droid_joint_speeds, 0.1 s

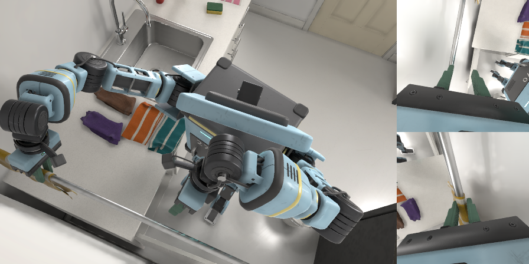R joints 137 39 -93 66 106 -105 -73, 504 -308 1420, 31 7 -95, 92 22 32, 19. L joints 152 17 -90 79 123 -94 -12, 362 25 1487, 39 -20 -90, -91 -20 -36, 42. Torso joints 521. Base. Camera 479 104 2173, -39 -20 -90, -59 81 7

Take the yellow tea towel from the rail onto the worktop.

[-0.01, -0.08, 0.08, 0.20, 0.04, 0.02, 0.30, 0.84, 0.00, -0.01, 0.00, 0.00, 0.00, 0.00, 0.00, 0.62, 0.000, 0.000, 0.000, 0.00]
